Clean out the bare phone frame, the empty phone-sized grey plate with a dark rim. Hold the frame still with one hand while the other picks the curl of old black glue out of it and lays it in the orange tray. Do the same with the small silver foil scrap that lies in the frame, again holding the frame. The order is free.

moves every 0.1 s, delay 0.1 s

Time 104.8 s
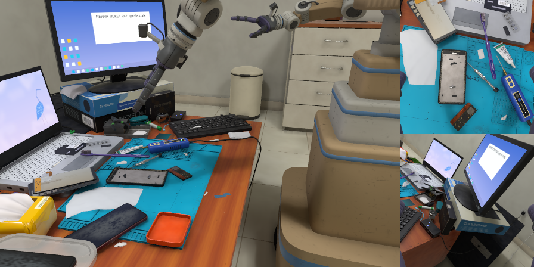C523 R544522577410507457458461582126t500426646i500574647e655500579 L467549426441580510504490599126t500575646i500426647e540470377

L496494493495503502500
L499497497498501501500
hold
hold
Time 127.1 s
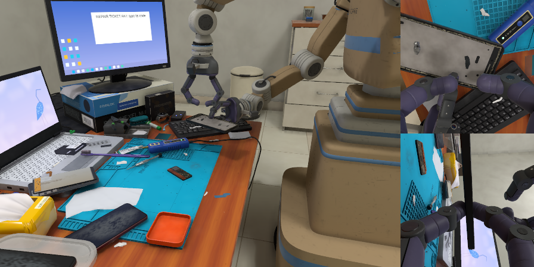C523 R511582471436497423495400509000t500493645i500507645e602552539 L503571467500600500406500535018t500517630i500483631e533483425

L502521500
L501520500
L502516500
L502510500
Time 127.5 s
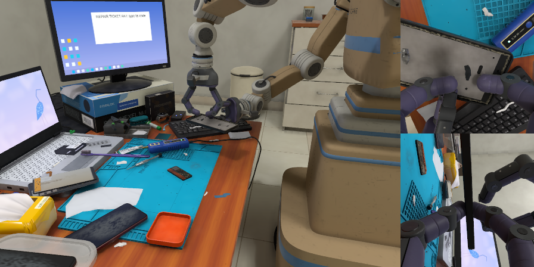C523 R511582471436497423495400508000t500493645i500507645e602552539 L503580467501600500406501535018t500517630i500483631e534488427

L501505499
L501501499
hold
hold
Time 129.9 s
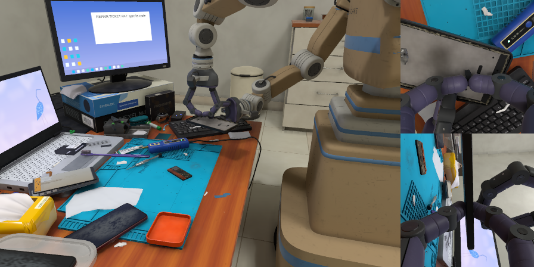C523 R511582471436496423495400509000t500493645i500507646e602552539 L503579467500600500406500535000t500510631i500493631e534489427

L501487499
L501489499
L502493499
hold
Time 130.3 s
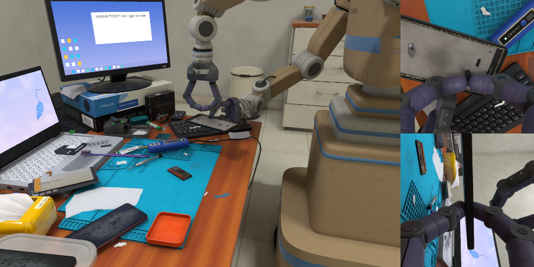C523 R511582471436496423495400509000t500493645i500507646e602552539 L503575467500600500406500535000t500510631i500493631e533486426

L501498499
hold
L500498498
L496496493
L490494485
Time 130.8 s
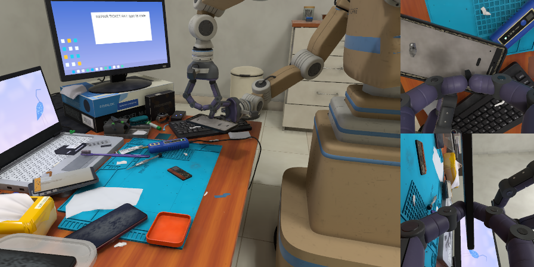C523 R511582471436497423495400509000t500493645i500507646e602552539 L503574467500600500406500535000t500510631i500493631e533485426

L486493475500503501500
L483495466499506502500
L484500457497510504500
L485505451495514505500
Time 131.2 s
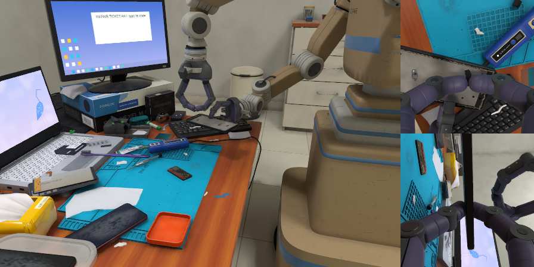C523 R511582471437497423495400509000t500493645i500507646e602552539 L497572458499600500408499539000t500510631i500493631e531483419

L486508448495516506500
L487509449495517506500
L488509449494517506500
L488509449494517506500e500497467
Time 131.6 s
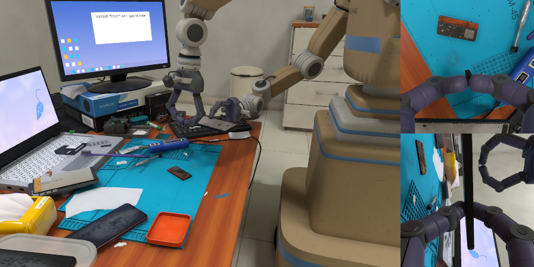C523 R511582471437497423495400508000t500493645i500507646e602552539 L490576437490599494419495558000t500510631i500493631e527482403

L489510449495517506500e501501464
L491512449495517506500e503511458
L495514449495517506500e505517456
L497516449495516506500e509519454
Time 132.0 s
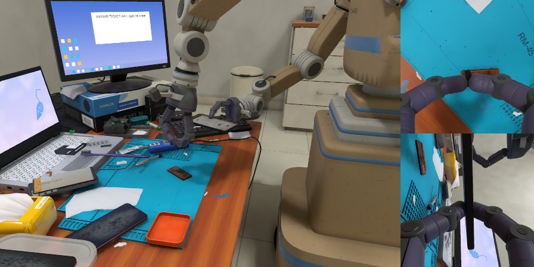C523 R511582471437497423495400508000t500493645i500507646e602552539 L486580418481598491434494575000t500510631i500493631e528482387

L498516449495516507500e512516456
L499516451495516506500e515515459
L499515454495515506500e516513464
L500515456496514505500e518515466
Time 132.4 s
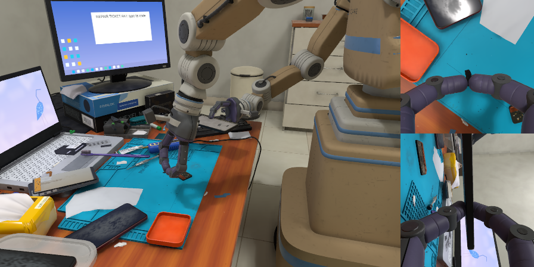C523 R511582471436497423495400508000t500493645i500507646e602553539 L483588394469595490457496590000t500510631i500493631e533489368

L499512463496512505500e519514469
L499509468497510505500e516510476
L500508473497509504500
L500505480498507503500
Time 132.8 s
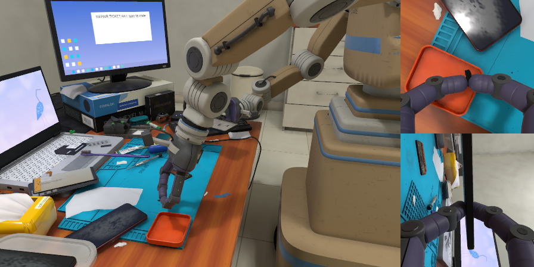C523 R511582471437497423495400508000t500493645i500507646e602553539 L483594378461592490474499596000t500510631i500493631e540494355

L500502489
hold
hold
hold
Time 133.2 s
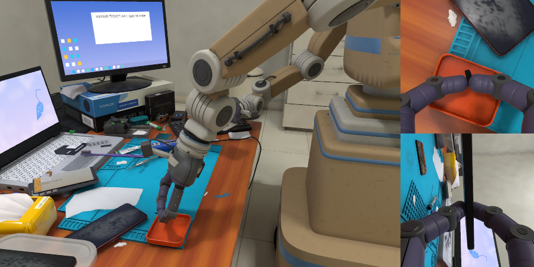C523 R511582471437497423495400508000t500493645i500507646e602553539 L482596372459591491480500598000t500510631i500493631e543494351

hold
hold
L501498502
hold
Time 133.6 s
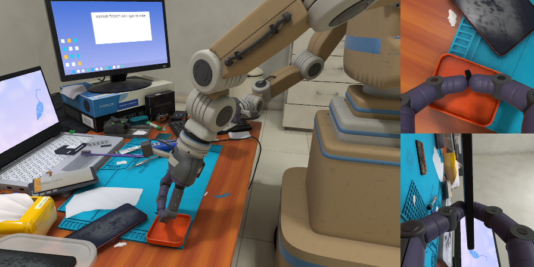C523 R511582471437497423495400508000t500493645i500507646e602553539 L482596372459591491480500598000t500510631i500493631e543494351

hold
hold
L499499497500495500500
L498500494500490500500
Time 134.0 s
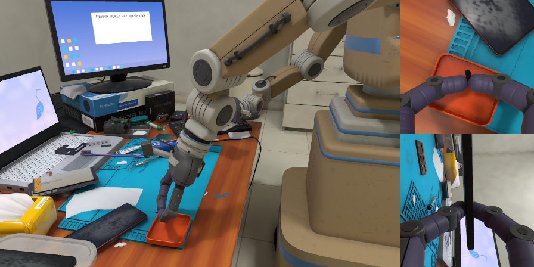C523 R511582471436497423495400508000t500493645i500507646e602553539 L482596373459591491480500598000t500510631i500493631e543495352

L497501491500486500500
L496501489500483500500
L496501488500482500500
L496502488499482500500
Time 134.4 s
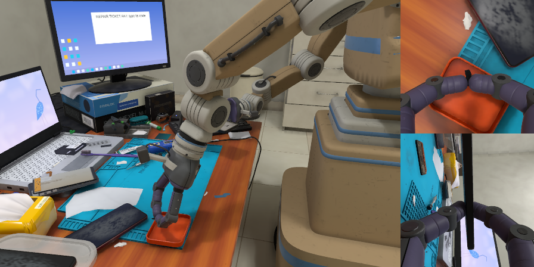C523 R511582471436497423495400508000t500493645i500507646e602553539 L481597369461591484462500592000t500510631i500493631e541496354

L496502488499482500500
L496501488500481500500
L497501488500482500500
L495501488499482500500
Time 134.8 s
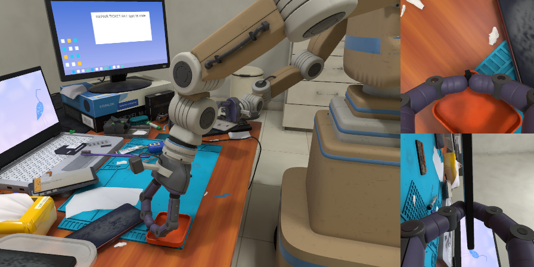C523 R511582471436497423495400508000t500493645i500507646e602553539 L479599363467591475439500579000t500510631i500493631e538499359

L495502488499482500500
L496502488499482501500
L497504489500484501500
L497506492500487500500
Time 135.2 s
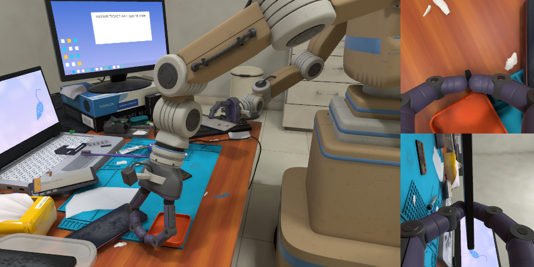C523 R511582471436497423495400508000t500493645i500507646e602553539 L477601358475591466420500560000t500510631i500493631e535503367

L499508495499493500500
L501508499
L502505500
hold
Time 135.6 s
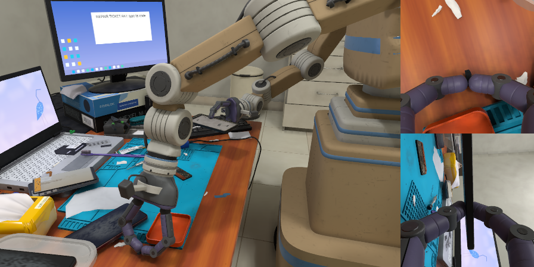C523 R511582471436497423495400508000t500493645i500507646e602553539 L476605355479591464413500550000t500510631i500493631e534508373

hold
hold
hold
hold
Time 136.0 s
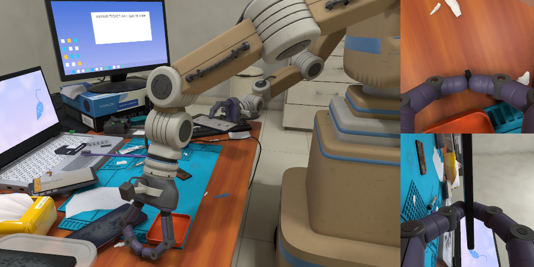C523 R511582471436497423495400508000t500493645i500507646e602553539 L476605355479591463413500550000t500510631i500493631e534508374

L502497500
hold
hold
hold
L502489500
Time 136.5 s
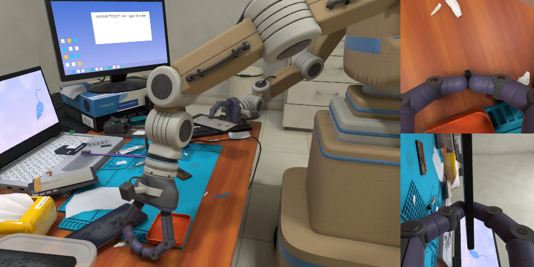C523 R511582471436497423495400508000t500493645i500507646e602553539 L476605355479591463413500550000t500510631i500493631e534508373

L502481501
L503477504500504500500
L505479507500510500500
L507486509500515500500
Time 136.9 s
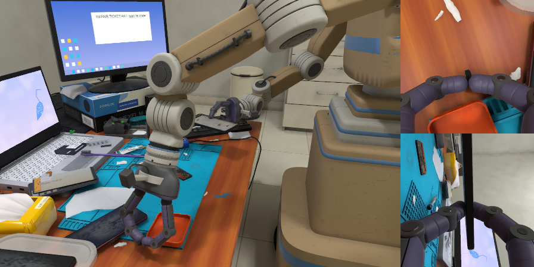C523 R511582471437497423495400508000t500493645i500507646e602553539 L476600356478591464415500552000t500510631i500493631e534504369

L508495511500517500500
L508499512500518499500
L508500513501518499500
L508500513501518500500
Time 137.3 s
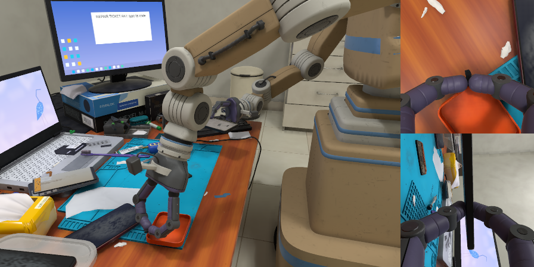C523 R511582471437497423495400508000t500493645i500507646e602553539 L479597361469591471432501573000t500510631i500493631e537499361

L509499513500519500500
L508499513500519500500
L508500512501518500500
L508500511501518500500
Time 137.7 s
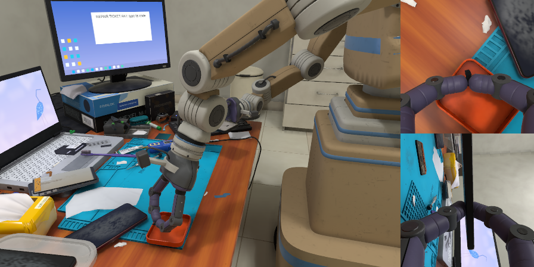C523 R511582471437497423495400508000t500493645i500507646e602553539 L482597366463591479451501587000t500510631i500493631e540497355

L508500512500518500500
L506505510500514500500
L504511507501510500500
L503515504501506500500
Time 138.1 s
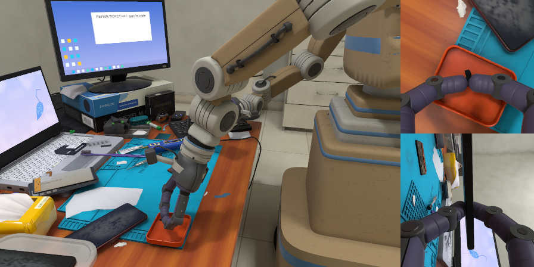C523 R511582471437497423495400508000t500493645i500507646e602553539 L484600371460591489475500597000t500510631i500493631e543497351

L502514501
L501508500
hold
hold
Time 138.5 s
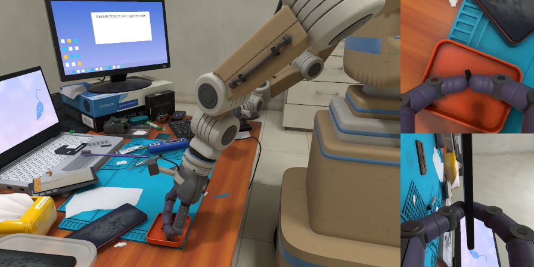C523 R511582471436497423495400508000t500493645i500507646e602553539 L485605372459591491478500598000t500510631i500493631e543500352

hold
hold
L500499500
hold
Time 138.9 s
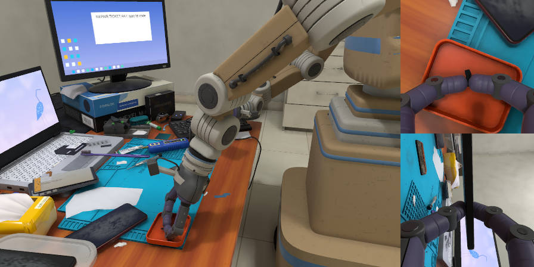C523 R511582471436497423495400508000t500493645i500507646e602553539 L485605372459591491478500598000t500510631i500493631e543500352

hold
L501499501
hold
hold
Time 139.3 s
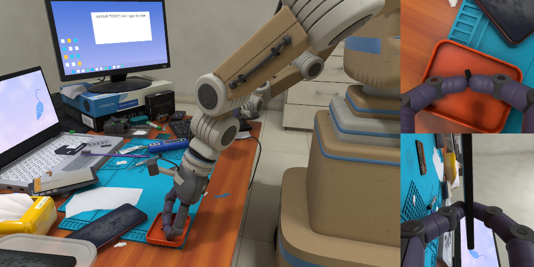C523 R511582471436497423495400508000t500493645i500507646e602553539 L485605372459591491478500598000t500510631i500493631e543500353

Lt500498499i500503499
Lt500500501i500501500
Lt500502500i500498500
Lt500505500i500495500
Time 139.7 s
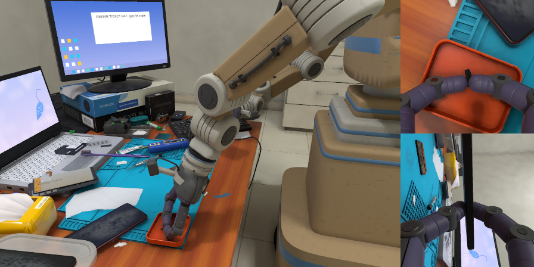C523 R511582471436497423495400508000t500493645i500507646e602553539 L485605372459591491478500598000t500510631i500493631e543500353

Lt500508500i500492499
Lt500508500i500491500
Lt500506500i500492500
hold
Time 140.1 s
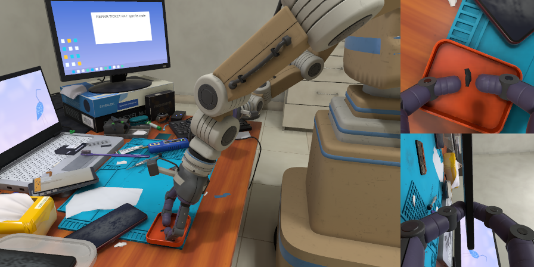C523 R511582471436497423495400508000t500493645i500507646e602553539 L485605372459591491478500598013t500516630i500487630e543500353

Lt500502500
Lt500499500
Lt500496499i500503499
Rt500526483i500464475 Lt500494499i500505498
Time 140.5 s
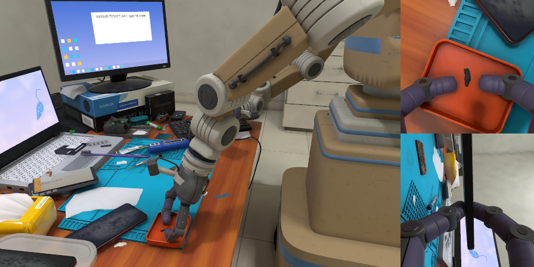C523 R511582471436497423495400508000t500493645i500507646e602553539 L485605372459591491478500598019t500518630i500483630e543500353

hold
L500493500t500502501i500498501
L501484500
L502473505500499500500t500504501
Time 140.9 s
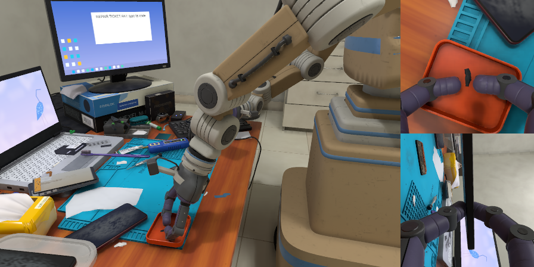C523 R511582471436497423495400508000t500493645i500508646e602553539 L485604372459591491478500598013t500515629i500486629e543500352

L503466513501497499500
L506464526502494497500
L509467537503491494500
L510469545503489493500e479483528
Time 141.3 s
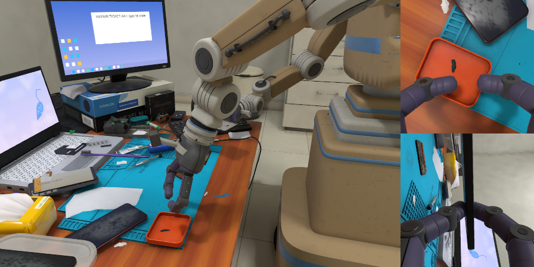C523 R511582471436497423495400508000t500493645i500508646e602553539 L486593377461592491474498597018t500517630i500483630e543494351

L511469548503488493500
L511470547503488493500
L512470547503488493500
L513471550504488493500e483483540
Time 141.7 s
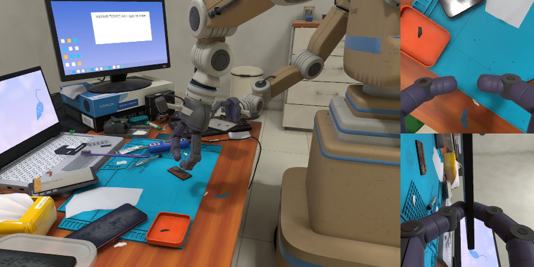C523 R511582471437497423495400508000t500493645i500508646e602552539 L491579398472596491457496590018t500517630i500483630e535488362

L514474550504488492500e485480543
L517480551504487492500e487479547
L520487551504487492500e490485546
L523493550504487492500e493490544
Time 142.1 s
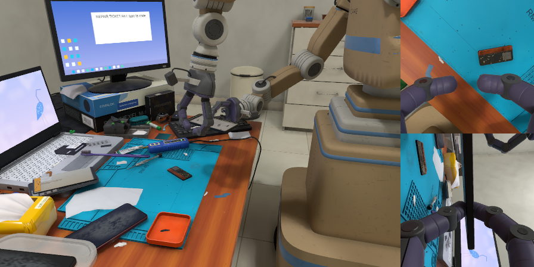C523 R511582471436497423495400508000t500493645i500508646e602553539 L497571419484598492441497581018t500517630i500483630e530480379

L524498549504487492500e496497541
L524500548504488493500e499498538
L523500545504489494500e500500535
L520500541504490494500
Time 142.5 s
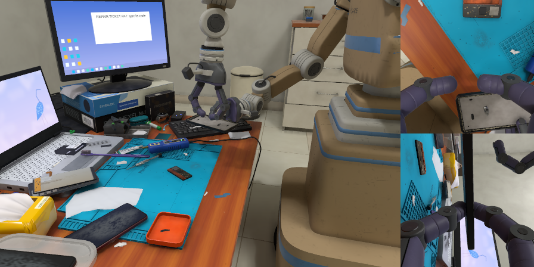C523 R511582471436496423495400509000t500493645i500508646e602552539 L506570437494600495429499570018t500517630i500483630e528476396

L518499536504491495500
L515500528503492496500
L512499522502494496500
L508499515502496498500
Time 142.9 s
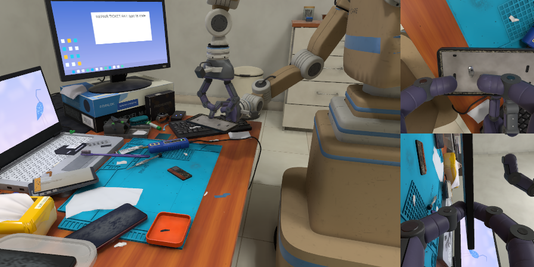C523 R511582471436497423495400508000t500493645i500508646e602552539 L514571452502600500420502560018t500517630i500483630e528478406

hold
hold
hold
hold
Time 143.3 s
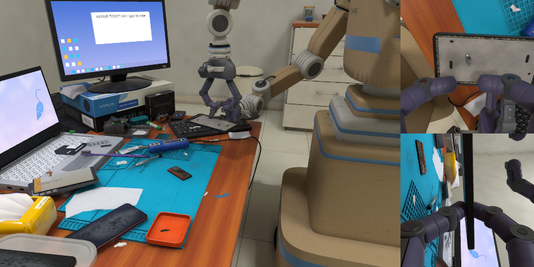C523 R511582471436497423495400508000t500493645i500508646e602552539 L516571456504600501418502557018t500517630i500483630e528479409

hold
hold
hold
L501507499500498499500
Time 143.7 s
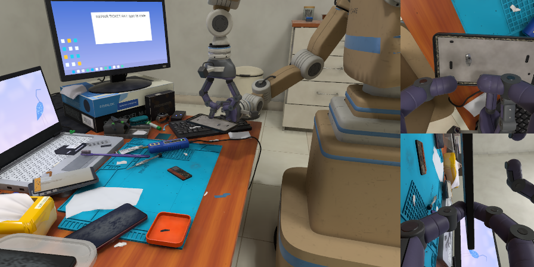C523 R511582471436497423495400508000t500493645i500508646e602552539 L516571456504600501418502557018t500517630i500483630e528479408

L501516499500496499500
L500521500500496500500
L501521500500496500500
L501517500
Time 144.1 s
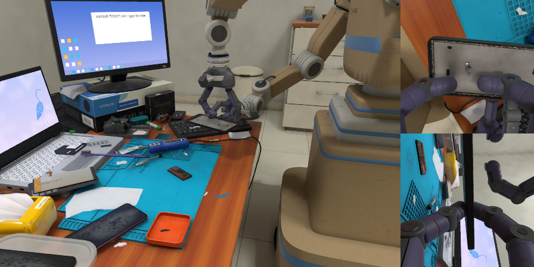C523 R511582471436497423495400508000t500493645i500508646e602552539 L515578456505600501415503553018t500517630i500483630e528483409

L501511500
L501505500
hold
hold
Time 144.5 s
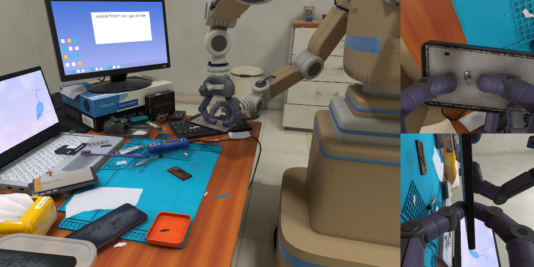C523 R511582471436497423495400508000t500493645i500508646e602552539 L516582456505600502414503552018t500517630i500483630e528487410

hold
Lt500495500i500505500
hold
Lt500495500
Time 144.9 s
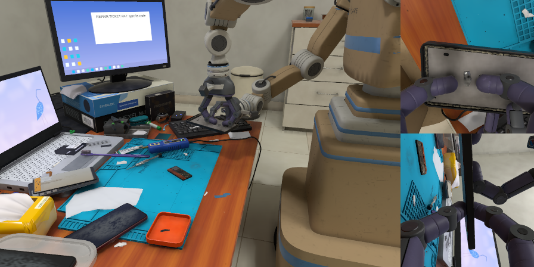C523 R511582471436497423495400508000t500493645i500508646e602552539 L516582456505600502414503552014t500515630i500485630e528487410

Lt500497500i500505500
Lt500497500i500505500
Lt500497500
Lt500497500i500505500
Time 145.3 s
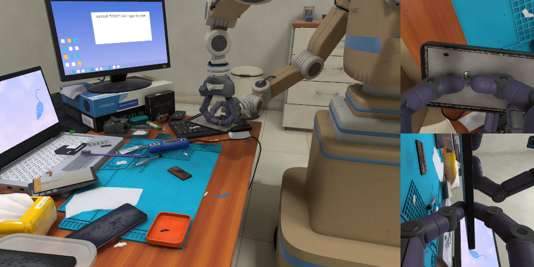C523 R511582471437497423495400508000t500493645i500508646e602552539 L516582456505600502414503552005t500511630i500489630e528487410

Lt500501500i500501500
Lt500500499i500503498
Lt500498498i500505497
hold
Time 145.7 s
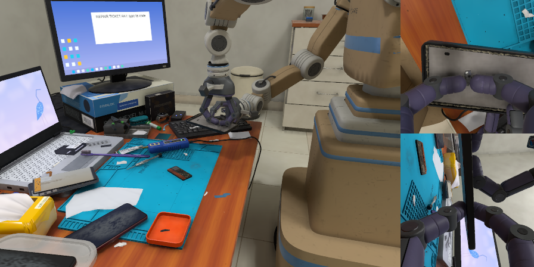C523 R511582471436497423495400508000t500493645i500508646e602552539 L516582456505600502414503552003t500511630i500491631e528487410

Lt500496498
hold
hold
L501496500i500505497
